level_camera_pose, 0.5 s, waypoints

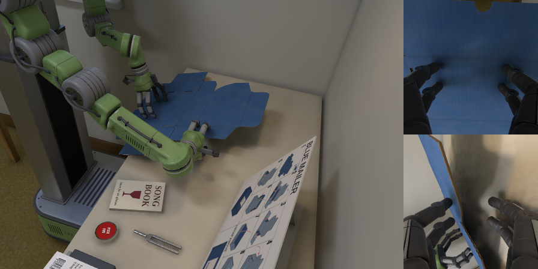R 44 749 819, 29 44 85, -9 90 -43, 56, tips 19 -36 146, 18 36 147, -18 36 147, -18 -36 147. L -130 788 1026, 33 94 -11, 32 0 95, 96, tips 18 56 146, 18 -56 146, -18 -56 147, -18 56 147. Base. Camera 802, 4 67 74, 100 -6 0
R511687455529544585491590457056t500500500i500500500m500500500r500500500 L467697506533594489532500595096t500500500i500500500m500500500r500500500 B500500500

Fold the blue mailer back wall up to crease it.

R516687469529544585491590457056t500499501 L468698507533594490532500595097
